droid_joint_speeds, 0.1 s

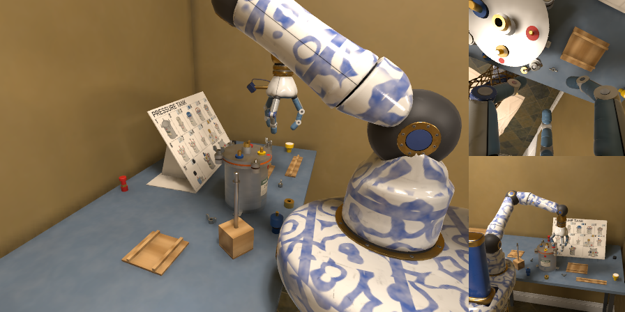R joints 3 55 -83 104 57 78 -2, 309 -364 226, 0 2 -100, -15 -99 -2, 71, tips 0 -45 146, 38 22 146, -37 21 145. Torso joints 582. Base. Camera 179 435 453, 30 -87 -38, -95 -33 0

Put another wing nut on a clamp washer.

[-0.72, -0.14, -0.13, 0.32, -0.16, -0.18, -0.39, 0.65, 0.000, 0.030, -0.035, -0.018, -0.013, -0.022, 0.027, -0.013, -0.022, 0.000, 0.000, 0.000, 0.00]
